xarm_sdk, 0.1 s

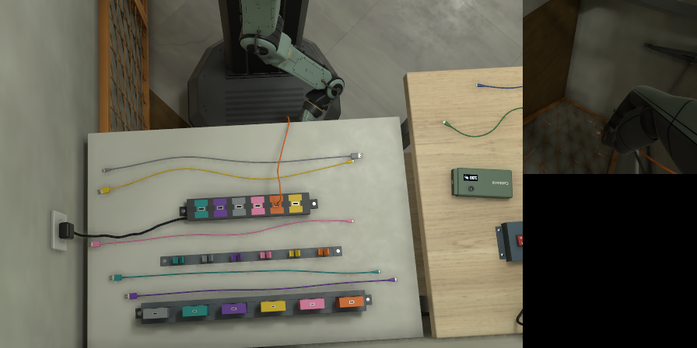R 288 7 537, 19 -93 -32, 97 22 -8, 0, tips 19 47 148, 22 66 150, 8 54 76, -14 51 67. Base. Camera 718 -51 2269, -20 1 -98, 5 100 0
arm.set_servo_cartesian([288.1, 6.8, 536.6, -165.9, 70.7, 116.3])
arm.set_gripper_position(0)
arm.move_thumb(18.7, 47.5, 148.5)
arm.move_index(21.9, 65.6, 150.5)
arm.move_middle(8.2, 54.1, 75.7)
arm.move_ring(-13.6, 51.4, 67.3)
base.move(0.0, 0.0, 0.0)

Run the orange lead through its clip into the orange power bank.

arm.set_servo_cartesian([288.1, 9.5, 521.4, -177.6, 67.6, 107.4])
arm.move_thumb(21.0, 63.3, 143.1)
arm.move_index(24.8, 47.9, 143.6)
arm.move_middle(8.2, 53.4, 75.6)
arm.move_ring(-13.6, 51.3, 67.6)
base.move(0.1, 0.0, 0.0)
